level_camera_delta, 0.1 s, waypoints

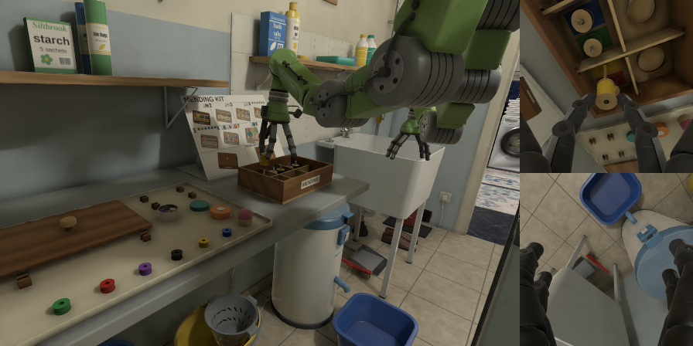R 616 270 1160, 0 100 0, -100 0 -8, 126, tips 18 -74 147, 18 74 147, -18 74 147, -18 -74 147. L 44 211 888, -8 100 -5, 42 -1 -91, 126, tips 18 103 129, 18 -105 127, -18 -19 155, -18 20 156. Base. Camera 331, 1 31 95, 100 -5 0

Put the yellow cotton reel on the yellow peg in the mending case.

R499499499500499500500 L501509502501500500500t500501499i500499499m500501500r500499500 B500499500
